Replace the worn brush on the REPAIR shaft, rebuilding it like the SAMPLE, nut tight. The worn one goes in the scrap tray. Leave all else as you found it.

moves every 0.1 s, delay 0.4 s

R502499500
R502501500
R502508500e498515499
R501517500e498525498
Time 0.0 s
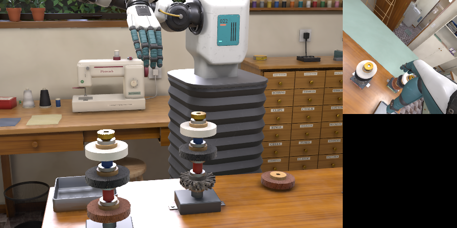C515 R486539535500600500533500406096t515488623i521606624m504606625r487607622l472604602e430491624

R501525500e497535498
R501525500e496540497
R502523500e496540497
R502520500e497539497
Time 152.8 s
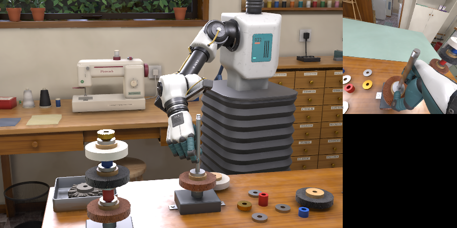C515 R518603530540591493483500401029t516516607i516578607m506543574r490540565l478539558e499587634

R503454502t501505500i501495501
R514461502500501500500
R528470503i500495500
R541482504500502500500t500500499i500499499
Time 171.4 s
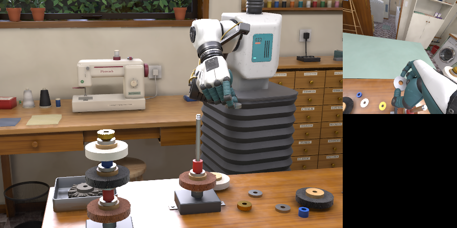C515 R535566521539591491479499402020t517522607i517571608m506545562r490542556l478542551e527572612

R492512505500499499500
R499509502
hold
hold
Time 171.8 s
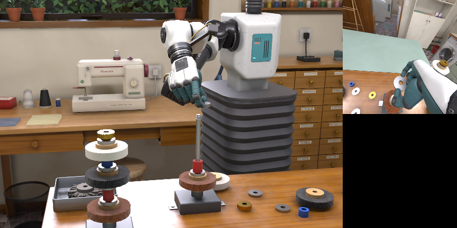C515 R518569529540592493483500402020t517522607i517571608m506545562r490542556l478542551e506573620

hold
R500499502
R500501502
R500503502
R501503502
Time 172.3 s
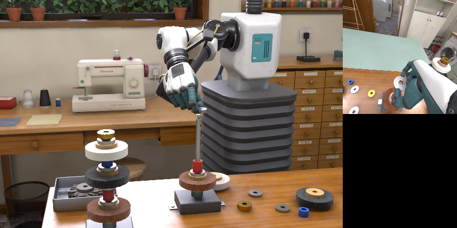C515 R518572529541591494484500401020t517522607i517571608m506545562r490542556l478542551e501575623

R501503502
R501504502
R501503502
hold
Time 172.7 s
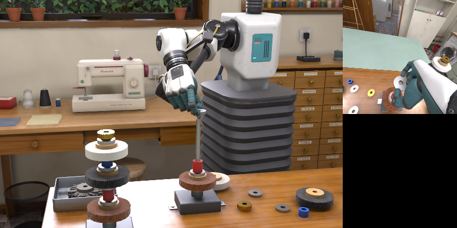C515 R517574529540591494483501401020t517522607i517571608m506545562r490542556l478542551e501575624

hold
hold
R501509501
R501521501
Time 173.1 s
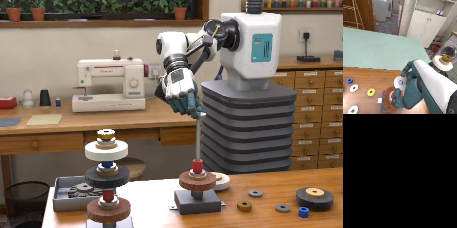C515 R517576530541591494483501401020t517522607i517571608m506545562r490542556l478542551e500576625

R500530501
R500533501
R501534502
R501534502
R501531502
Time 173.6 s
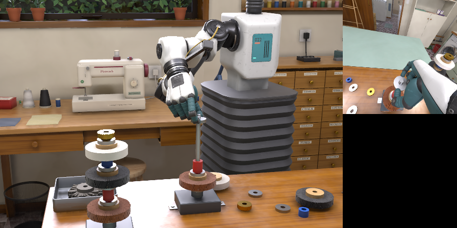C515 R517580530540591494484501401020t517522607i517571608m506545562r490542556l478542551e500578626

R501526501
R500518501499500501500
R500511501
R501505502
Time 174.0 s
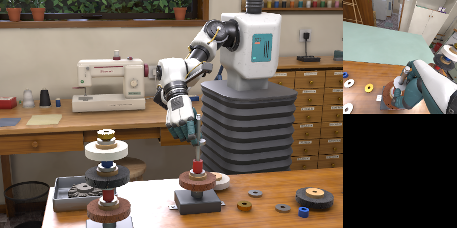C515 R517595530541591494484501401020t517522607i517571608m506545562r490542556l478542551e499584631

hold
hold
hold
Rt500507498i501493498
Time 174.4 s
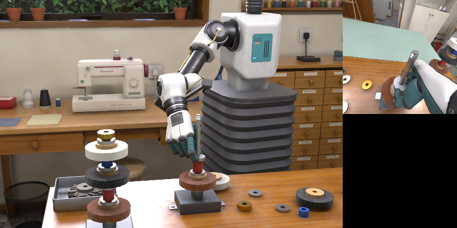C515 R517605529540591493484500401020t517522607i517571608m506545562r490542556l478542551e500587634

Rt500501500i500499500
Rt500498500i500502500
Rt500496500i500504500
Rt498494500i499506499m500499503r500499502l500499501
Rm500499506r501497503l500500503
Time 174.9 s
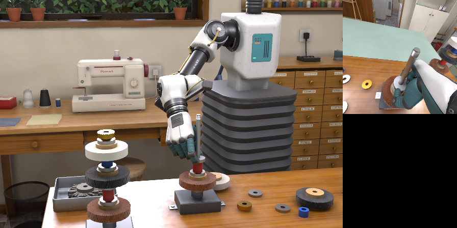C515 R517605530540591493484500401020t517522607i517571608m506545562r490542556l478542551e500587634

Rt499498500i499503500m500500507r500499506l500499503
Rm500500506r500499504l501498505
R501492501m500500505r500500503l501498504
R500483501m500499504r500500502l500500503
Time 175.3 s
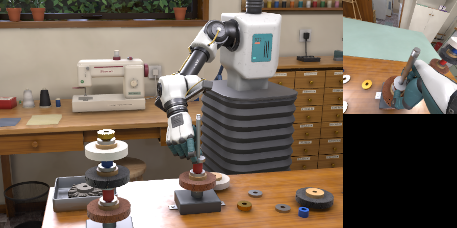C515 R517605529540591493484500401026t517518607i517575608m506545563r490542556l478542551e500587634

R500471501r500500502l500500502
R501462502r500500502l500500502
R501456502m500500501r500500502
R501454501r500500502
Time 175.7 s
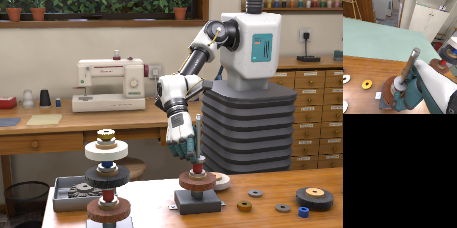C515 R517605529540591493484500401030t516516607i516578608m506544571r490540562l479539557e500587634

R501453501
R501454501
R508458502t499497503i499502503
R521465503500498500500
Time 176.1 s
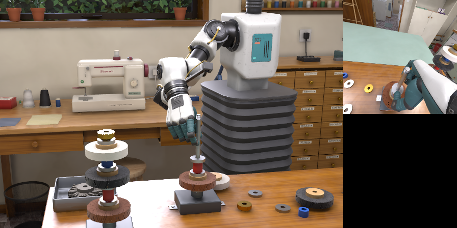C515 R517591530540591493483500401029t516516607i516578608m506543574r490540565l478539559e499582630

R535476503500496500500t500498502
R546487503500495500500
R552496504500494500500
R553498504500494500500
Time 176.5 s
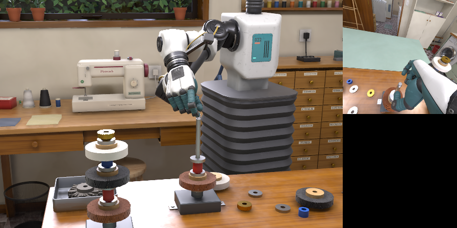C515 R518572530540591493483500401030t516516608i516579608m506543574r490540566l478539559e502575623

R551502504500494500500
R550507504500493500500
R548515504500493500500
R544523503500494500500
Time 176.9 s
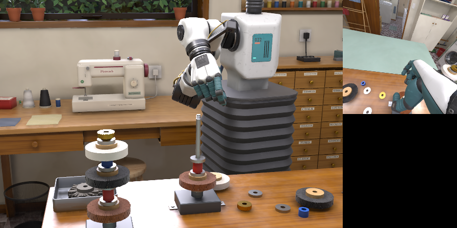C515 R536566531541591496490500400033t515513610i515580611m506543574r490540566l478539559e516576617

R540531503500494500500
R535536503500494500500
R531540503500495500500
R528541503500495500500
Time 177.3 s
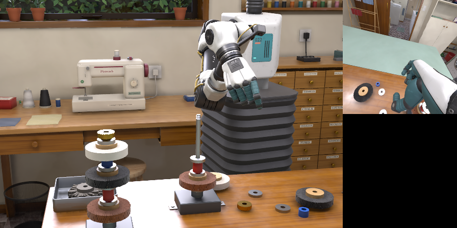C515 R557570532541591500500500400033t515513610i515580611m506543574r490540566l478539559e533580616

R528541503500495500500
R528541502499495500500
R529542503499495500500
R529541503500495500500
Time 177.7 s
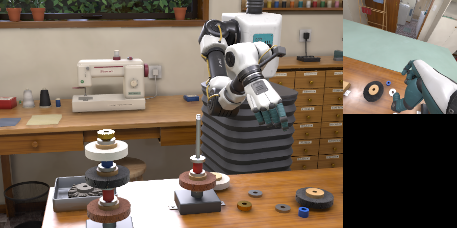C515 R573585533540591504508500400033t515513610i515580611m506543574r490540566l478539559e544587621

R528540503500495500500
R526538502499495500500
R522532502499496500500
R516523502500497500500
